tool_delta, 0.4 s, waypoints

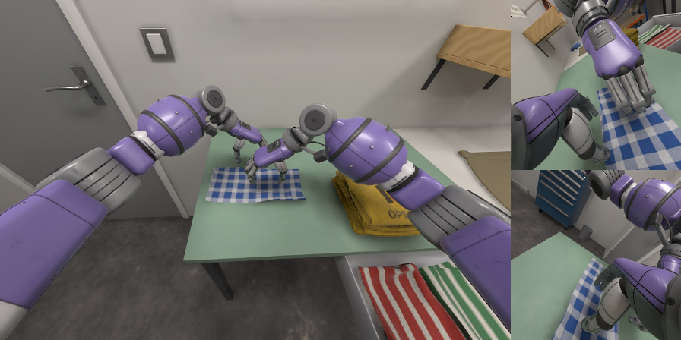R 33 380 337, 0 100 3, -100 0 3, 63, tips 15 8 124, 21 86 125, 4 85 125, -13 86 122. L -16 379 436, 0 100 0, -99 0 -17, 62, tips 15 -8 125, 21 -85 125, 4 -86 125, -12 -86 121. Base. Head 0 45. Camera 1249, 0 71 71, 100 0 0

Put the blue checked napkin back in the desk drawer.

R508531524500503500501t500500500i500500500m500501500r500500500 L517483526500500522501t500500500i500500500m500500500r500500500
